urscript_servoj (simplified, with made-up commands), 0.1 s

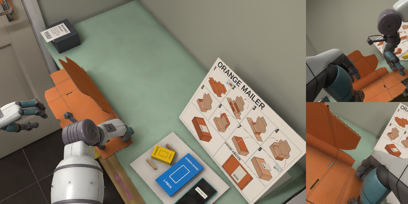R joints 28 39 -44 111 13 -74 65, 604 -167 826, 1 12 -99, 97 -23 -1, 62, tips 22 16 153, 30 99 155, 6 99 155. L joints 9 42 -56 133 -49 -55 75, 449 39 929, 66 -16 -74, -72 17 -67, 33, tips 21 -31 153, 30 -84 154, 6 -85 154. Torso joints 564. Base. Camera 259 -704 1932, 42 40 -81, 69 -73 0
right: servoj([0.4950, 0.6820, -0.7663, 1.9342, 0.2306, -1.2866, 1.1413])
right: rq_move(122)
right: set_thumb([0.022, 0.016, 0.153])
right: set_index([0.030, 0.099, 0.155])
right: set_middle([0.006, 0.099, 0.155])
left: servoj([0.1594, 0.7407, -0.9822, 2.3212, -0.8604, -0.9575, 1.3109])
left: rq_move(185)
left: set_thumb([0.021, -0.031, 0.153])
left: set_index([0.030, -0.084, 0.154])
left: set_middle([0.006, -0.085, 0.154])
set_torso([0.564])
set_base([0.000, 0.000, 0.0000])

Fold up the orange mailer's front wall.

right: servoj([0.4981, 0.6776, -0.7649, 1.9029, 0.2722, -1.2715, 1.1277])
right: rq_move(106)
right: set_thumb([0.021, 0.016, 0.154])
right: set_middle([0.005, 0.113, 0.159])
left: servoj([0.0946, 0.7917, -0.9496, 2.2800, -1.0146, -0.8928, 1.4692])
left: set_index([0.030, -0.085, 0.154])
set_torso([0.562])
set_base([0.000, 0.000, -0.0001])
